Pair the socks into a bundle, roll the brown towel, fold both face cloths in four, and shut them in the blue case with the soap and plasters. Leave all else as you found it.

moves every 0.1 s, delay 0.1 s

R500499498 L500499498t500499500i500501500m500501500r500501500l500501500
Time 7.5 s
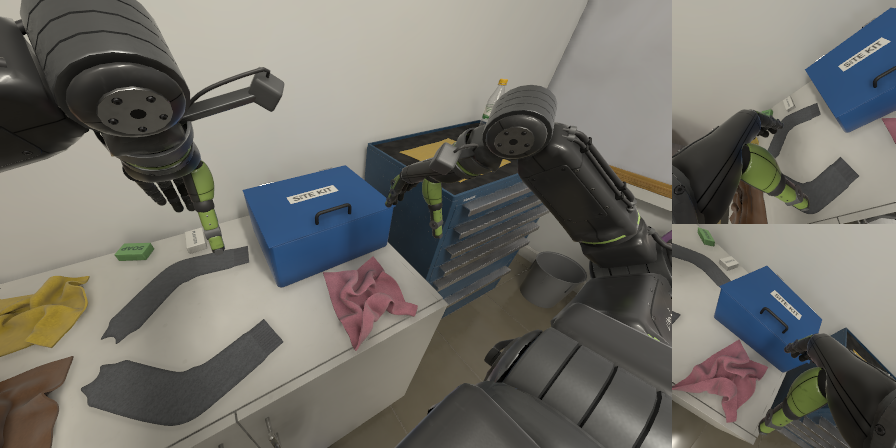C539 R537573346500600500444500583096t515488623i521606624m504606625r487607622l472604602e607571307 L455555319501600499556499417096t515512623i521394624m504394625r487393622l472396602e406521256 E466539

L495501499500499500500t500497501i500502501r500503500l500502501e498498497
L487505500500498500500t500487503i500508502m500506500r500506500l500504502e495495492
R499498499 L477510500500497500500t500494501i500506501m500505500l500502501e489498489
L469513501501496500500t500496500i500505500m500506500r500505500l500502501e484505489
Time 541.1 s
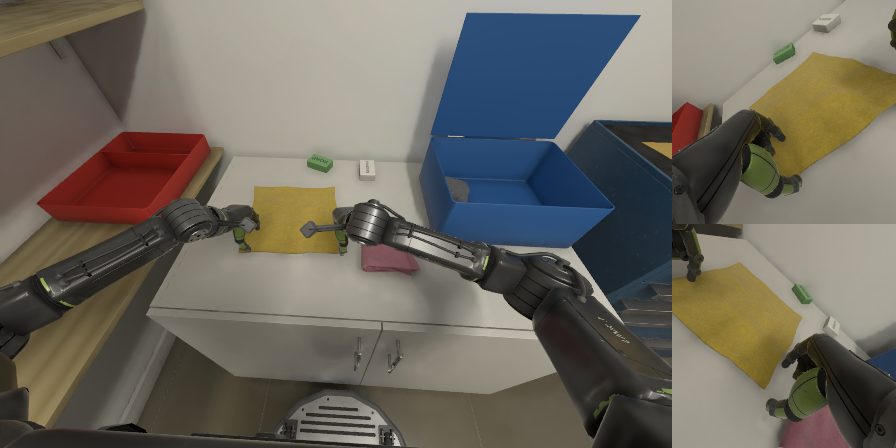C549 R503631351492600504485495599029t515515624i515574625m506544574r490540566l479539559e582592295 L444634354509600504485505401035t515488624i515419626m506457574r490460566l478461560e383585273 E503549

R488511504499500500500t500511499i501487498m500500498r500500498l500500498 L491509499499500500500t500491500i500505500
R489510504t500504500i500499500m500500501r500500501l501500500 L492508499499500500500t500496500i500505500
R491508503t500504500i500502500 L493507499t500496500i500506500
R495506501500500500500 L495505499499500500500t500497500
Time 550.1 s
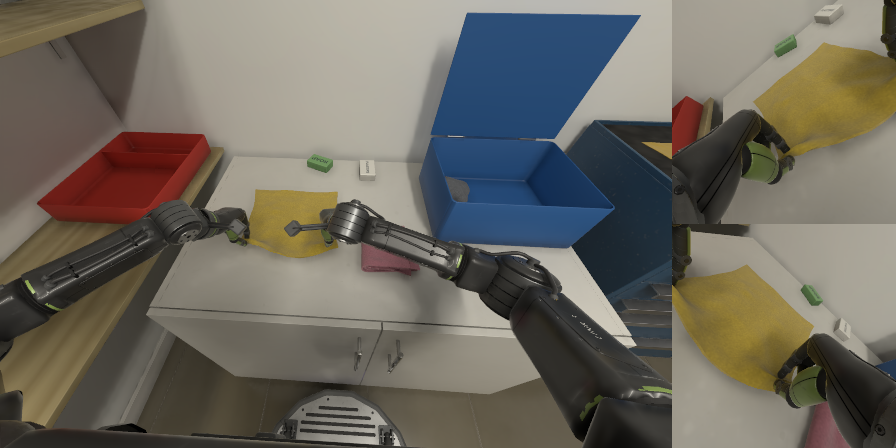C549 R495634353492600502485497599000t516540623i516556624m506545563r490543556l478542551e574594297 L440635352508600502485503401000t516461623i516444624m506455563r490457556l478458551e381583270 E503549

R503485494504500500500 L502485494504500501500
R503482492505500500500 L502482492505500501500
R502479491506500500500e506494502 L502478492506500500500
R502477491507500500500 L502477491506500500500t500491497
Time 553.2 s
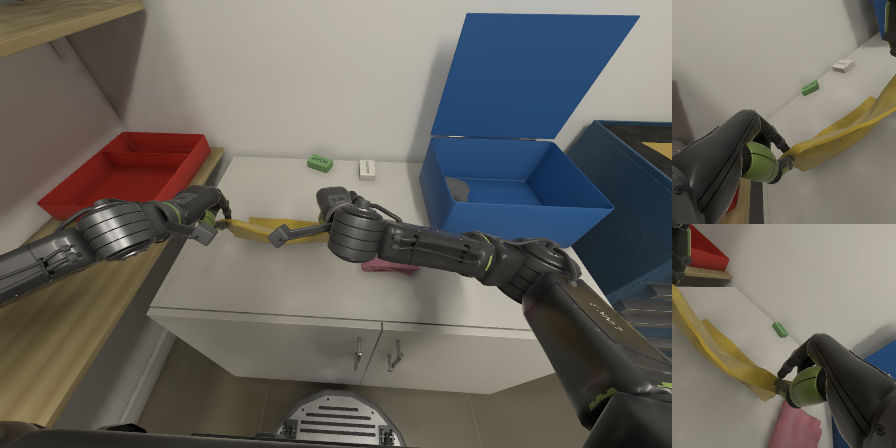C549 R496603341493595530485470594000t516540623i516557624m506545563r490543556l478542551e578587300 L440604342508595530485531406000t516460623i516443625m506455563r490457556l478458551e371569258 E503549

R500506495500501501500 L500506498500501500500
R499512493499502501500 L499511498499502500500
R499516493499502500500 L499515497499502500500
R499518493498503500500 L499518496499502500500
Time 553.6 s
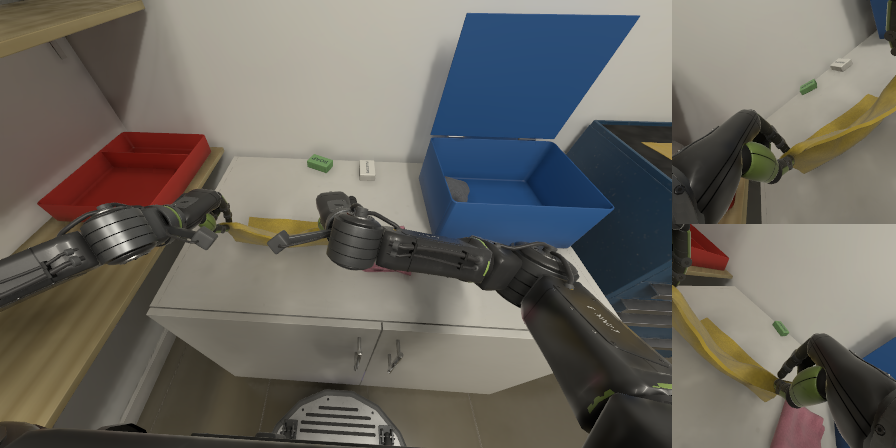C549 R496606340493595529487470594000t516540623i516557624m506545563r490543556l478542551e577589299 L440607341509595529484530406000t516460623i516443625m506455563r490457556l478458551e371569257 E503549

R499519492498502500500e497508496 L499519497498502500500
R500522493497501500500e500508495 L499522497497502501500
R501524495496501500500e501509494 L500523496496501501500
R501524496495500500500 L501523496495500500500
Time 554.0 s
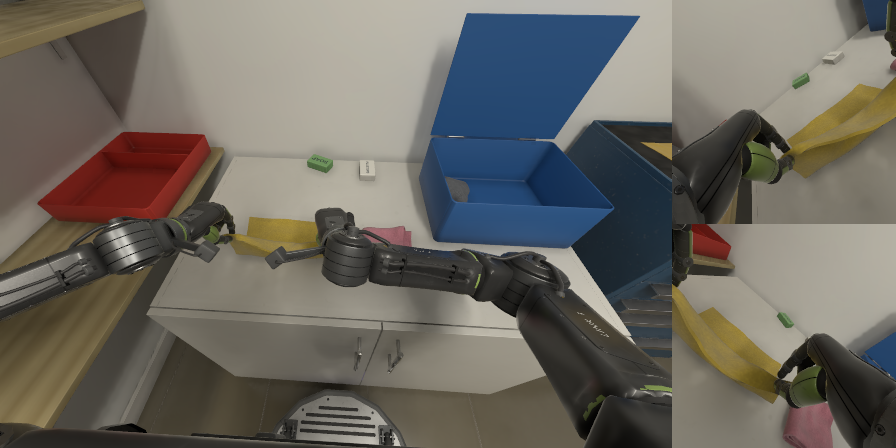C549 R495615337494596526489473596000t516540623i516557624m506545563r490543556l478542551e576593297 L439616340509596526481527406000t516460623i516443625m506455563r490457556l478458551e371570256 E503549

R501520497494500501500 L502521497494500500500
R501512503493500501500 L501512504493500501500
R502501512493500500500 L501501512493500501500
R502496520493500500500 L502496519492500500500
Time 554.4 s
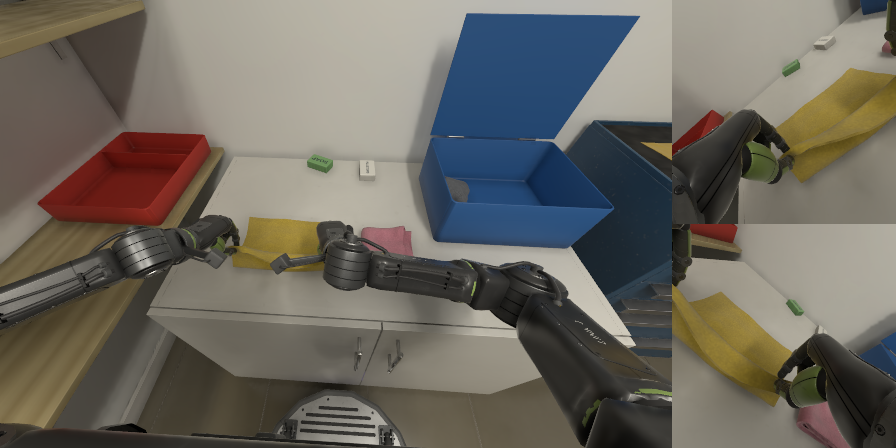C549 R495624337493598518490482598000t516540623i516556624m506545563r490543556l478542551e577596295 L439625340509598517481518404000t516460623i516443625m506455563r490457556l478458551e373574258 E503549

R502496525492500501500 L502495524492500500500
R502498526493500501500t501509497 L502496526493500501500e513508526
R503499525494500500500 L502499524494500501500e513506525
R503501523495500500500 L502501522495500501500
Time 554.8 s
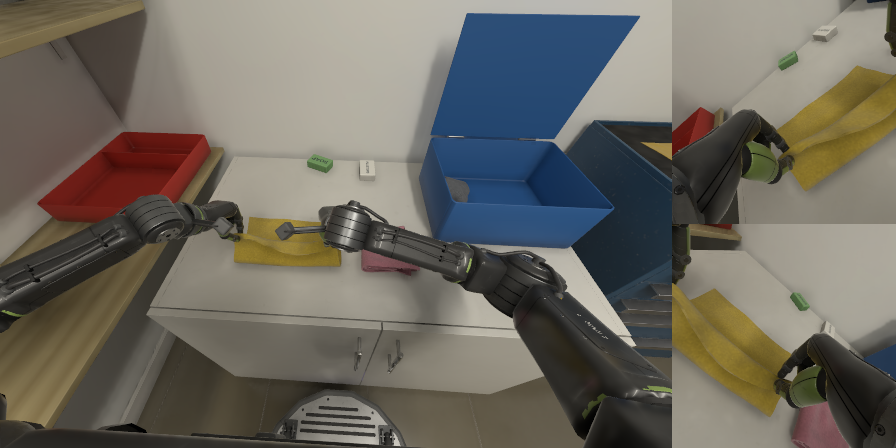C549 R496623346492600506490493599000t516540623i516556624m506545563r490543556l478542551e575593298 L439624349508599506481507402000t516460623i516443624m506455563r490457556l478458551e378578267 E503549

R502502522495500500500 L502502522495500500500
R502504521495500500500e492492506 L503504521495500500500
R502507520495500501500e492493505 L503506520495500500500
R502509517496500501500e492496504 L502508517496500501500
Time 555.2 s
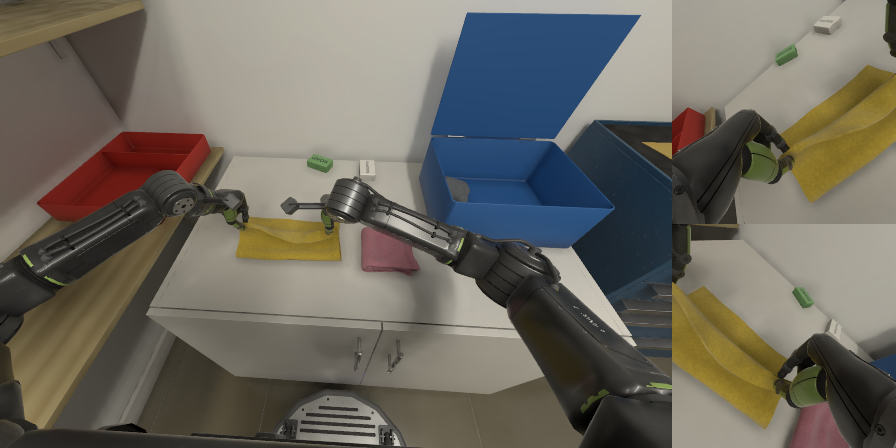C549 R496625356493600498490502599000t516540623i516556624m506545563r490543556l478542551e572589300 L440626359508600497480499402000t516460623i516443624m506455563r490457556l478458551e384581277 E503549

R502510514497500500500 L501510514496500501500
R502509510498500500500 L501509510497500500500
R501506507498500500500 L501506506498500500500
R501503503 L501503503
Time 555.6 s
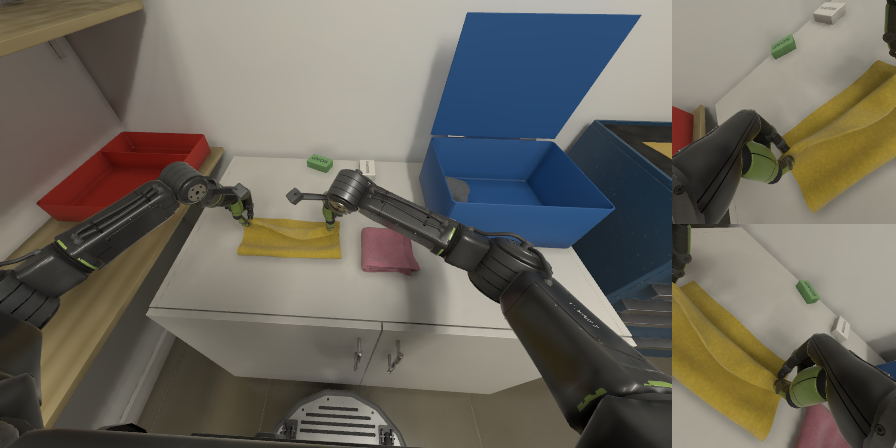C549 R496629362492599492489507599000t516540623i516556624m506545563r490543556l478542551e569588301 L440630365508599490480492402000t516460623i516443624m506455563r490457556l478458551e389583283 E503549

hold
R501499499
L501498499
hold
hold
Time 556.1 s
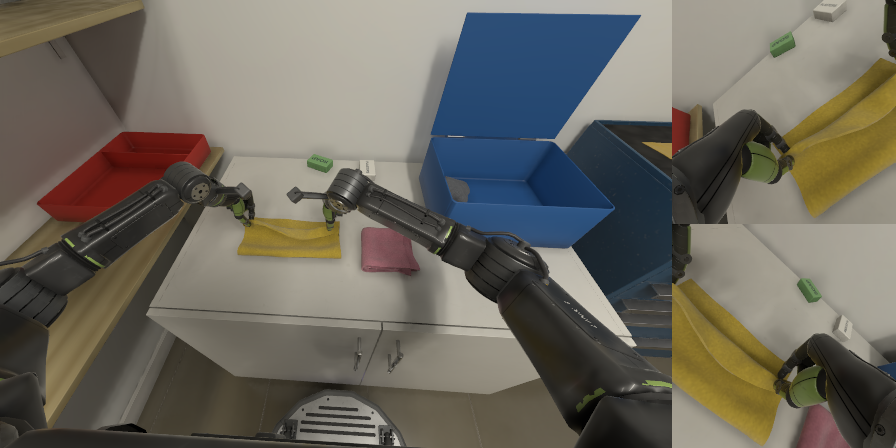C549 R496630363492599491489508599000t516540623i516556624m506545563r490543556l478542551e568588302 L440631366508599490480492402000t516460623i516443624m506455563r490457556l478458551e390583284 E503549

R501501500 L501500501
R501503501 L501503502
R501506503499500500500 L501506504
R501507504 L501508505499500500500
R501508504 L501508506
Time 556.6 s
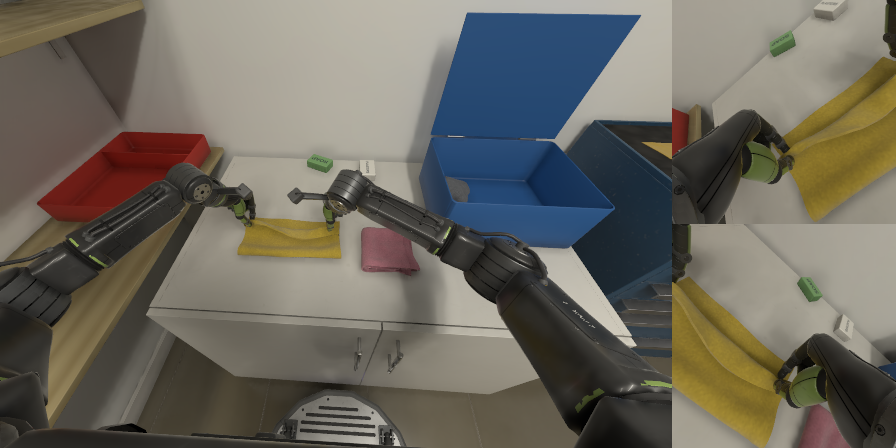C549 R497632364492599490490509599000t516539623i516556624m506545563r490543556l478542551e567589302 L440633368508599490480492402000t516460623i516443624m506455563r490457556l478458551e391584284 E503549

R501508504 L502507506
R501506503499500500500 L502505504500500501500
R501503502 L501504503
R501501501 L501501501500500500500
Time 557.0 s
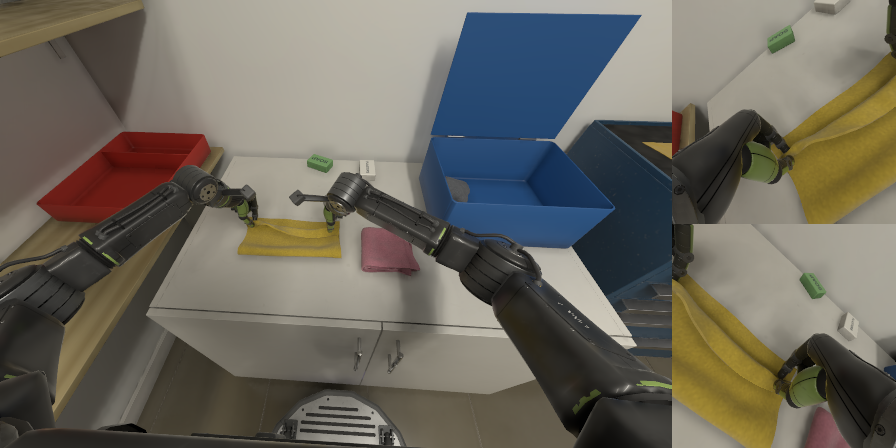C549 R497636366492599489490510599000t516539623i516556624m506545563r490543556l478542551e565590301 L440637370507599489480490402000t516460623i516443624m506455563r490457556l478458551e394586286 E503549

hold
L500499499
hold
hold
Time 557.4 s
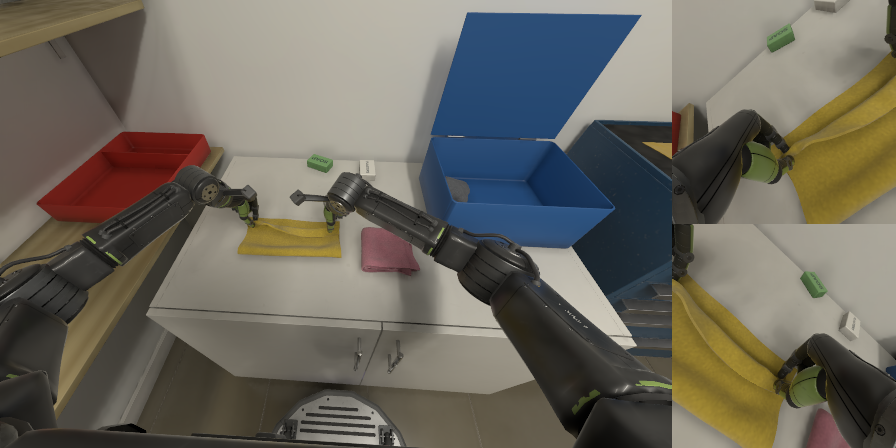C549 R497637367492599489490510599000t516539623i516556624m506545563r490543556l478542551e565590301 L440637371507599488480490402000t516460623i516443624m506455563r490457556l478458551e394586287 E503549

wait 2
R501498500 L501498500
Rt500507498i501493498m500499502r500500501l501499501 Lt500493498i501508498m500500502r500501501l500500501
R501498501t500499500i500499500m500498504r500499504l501499504 L501498501t500501500i500501500m500501505r500502504
R501498501t499493501i499505501m500497508r500498508l500499505 L501498501t499507501i499495501m500501509r500501506l501502504
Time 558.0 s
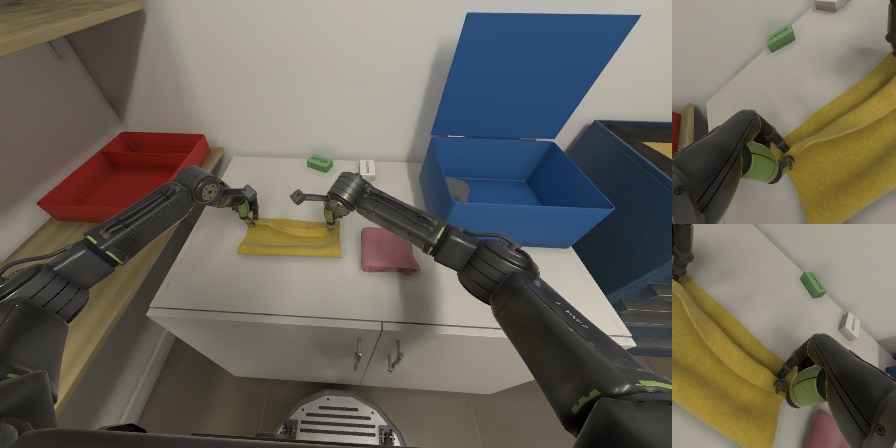C549 R497636367492599489490510599000t516539623i516556624m507544564r490542557l478541552e565589301 L440638371507599488480490402000t516461624i516443625m506455564r490457556l478458552e394586287 E503549

R501498502t499492501i499506501m500500508r500499505l501498507 L501497501t499507501m500501505r500502508l501502507
R500497502t500490501i499510501m500501506 L501497502t500511500i499491500
R500497502t500495500i499504500m500501504r500500502 L501497502t500504500i499497500m500500502l500501504
R501497502t500493500i499506500l500500501 L501497502t500507500i499493500r500500502
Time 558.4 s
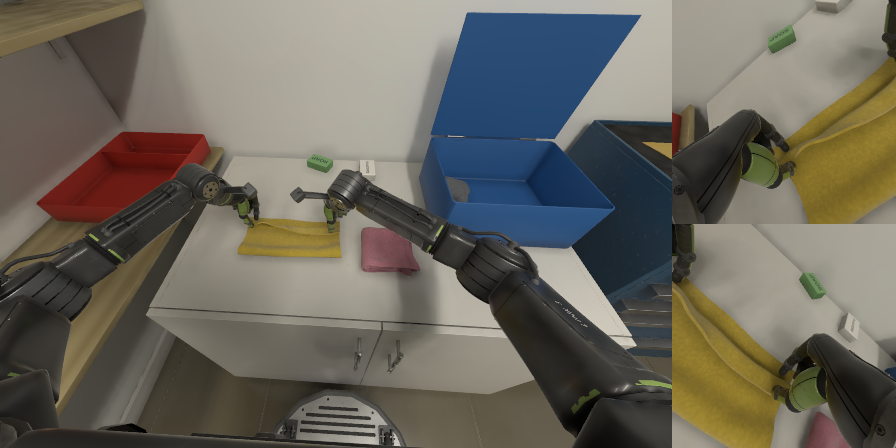C549 R497636368492599489489510599009t515530625i515564625m507544573r490541563l479539559e564589302 L440637372507599488480490402009t515470624i515436625m506456570r490460565l479460558e395586288 E503549

R502497502t500497500i500502500r500500502 L501497502t500503500i500496500m500500502r500500501
R501496503t500493500i500507500r500500502 L501496503t500507500i500493500m500500502
R501496503501500500500t500498500i500503500 L501495503t500503500i500497500m500500502
R501496503t500493500i500507500 L501495503501500500500t500507500i500494500
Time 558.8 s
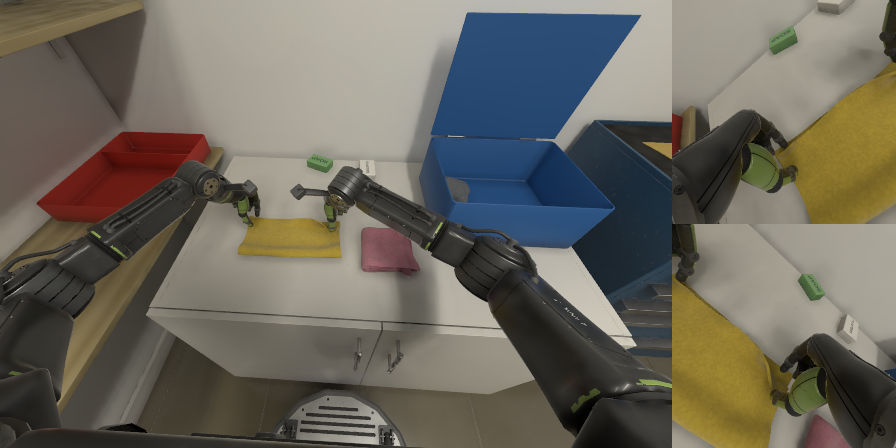C549 R497635370492599489489510599018t515524624i515569625m507543574r490541566l479539560e564588302 L440636374507599488480490402018t515476624i515430625m506457573r490460566l478461559e396585289 E503549

R501496503502500500500t500497500i500503500 L501496503t500503500i500497500
R501496502t500495500i500505500 L501496502501500500500t500505500i500495500
R501497501 L501496501
L501497500501500500500
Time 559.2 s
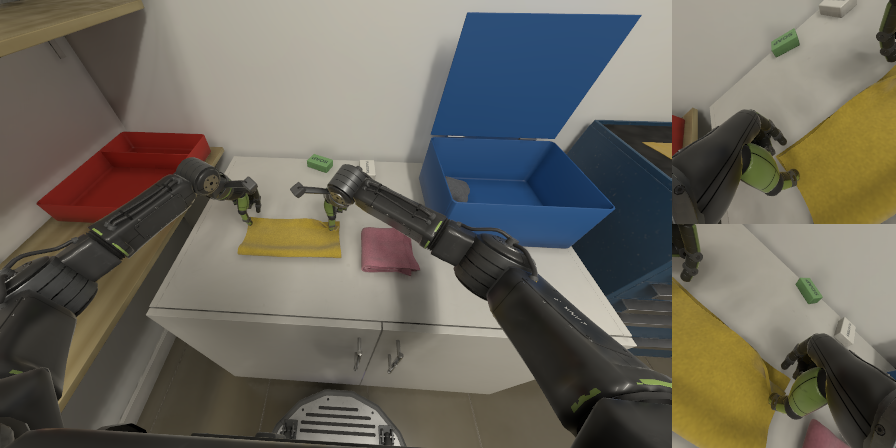C549 R497634371492599491489509599025t515519624i515575625m507543574r490541566l479539560e563588302 L441635375508599489480491402025t515481624i515425625m507456574r490460566l478461559e396585289 E503549

R501498499
hold
hold
hold
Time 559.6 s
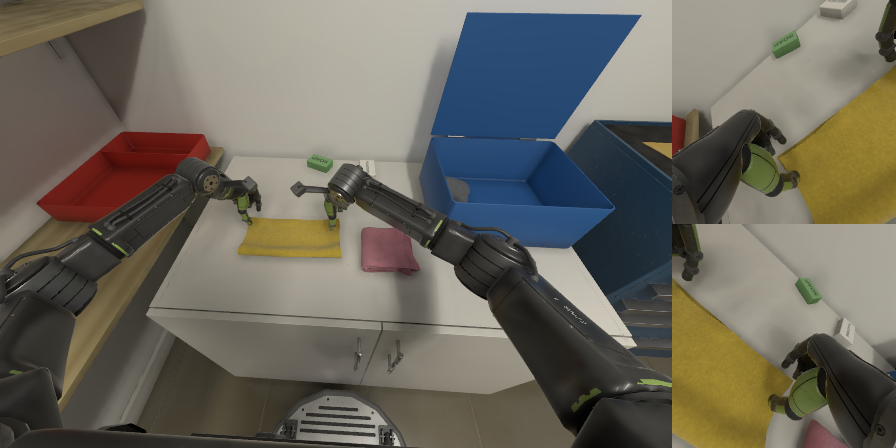C549 R497634372492599491489509599027t515518624i515576625m507543574r490541566l479539560e563587303 L441635376508599490480492402027t515482624i515424625m506456574r490460566l478461559e396585289 E503549

R501495499501500500500t500498500i500502500 L501496498t500502500i500499500
R502491498502500500500t500495500i500504500 L501493498501500501500t500504500i500496500
R503487496503500500500 L500490498502501501500
R504485493503500500500t501495500i500505500 L500490498502502501500t500505500i500495500
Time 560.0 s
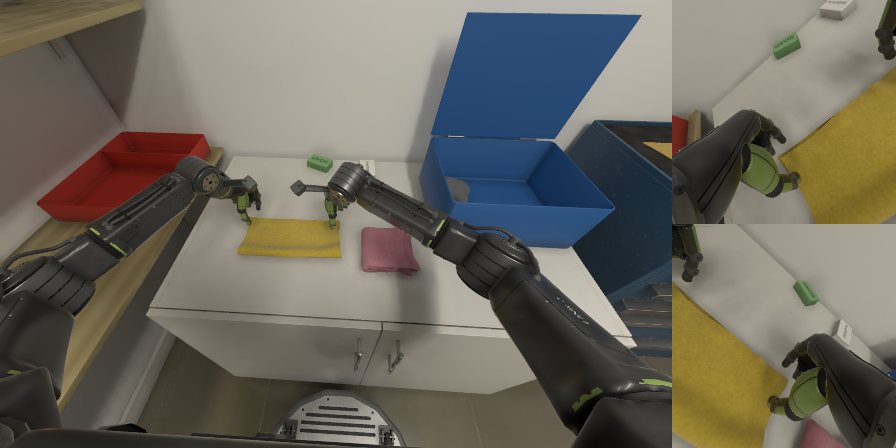C549 R497631371492599493490507599031t514515624i515579625m507543574r490541566l479539560e564587303 L441633375507599491480492402031t514485624i515421625m506456574r490460566l478461559e396585289 E503549

R507484491504500500500 L501490498502503500500
R510484489505500500500t500496500i500504500 L501491497502503500500t501505500i500496500
R516485483505500500500t500497500i500503500e524499495 L500492497502504501500
R522485478505500500500t500496500i500504500 L500494496501505501500t500504500i500496500
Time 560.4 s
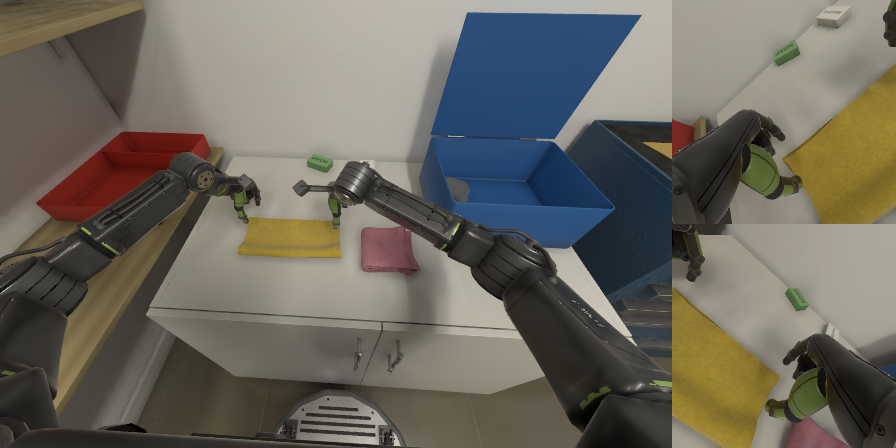C549 R500625368493600499490500599038t515510624i515584625m507543574r490541566l479539560e570587302 L440630375506600494476495403039t515490624i515416625m506456574r490460566l478461559e394584288 E503549

R528486473505500500500 L501494496501505500500
R532486470505500500500t500496500i500503500 L501495496501506500500t500503500i500497500
R535488468505500500500 L501496495501507501500i500498500
R536490468505500500500t500497500i500503500 L501496495501507501500t500503500i500497500
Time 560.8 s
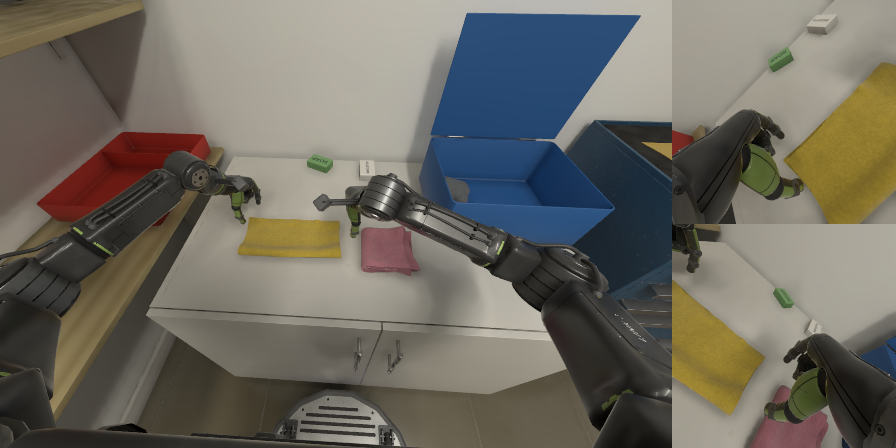C549 R513619357493599508490491599044t515506624i515587625m507543574r490541566l479539560e585588296 L440628374505600495468497405044t515494624i515413625m506456574r490460566l478461559e393583287 E503549

R535492469505500500500e539498476 L501496496501507500500
R533493471504500500500t500497500i500503500e538496475 L500496496501507500500t500503500i500497500
R532495472504500500500t500498500e534496473 L500497496501507500500
R532496473504500500500t500498500i500502500e533494471 L501497496501508500500t500503500i500498500
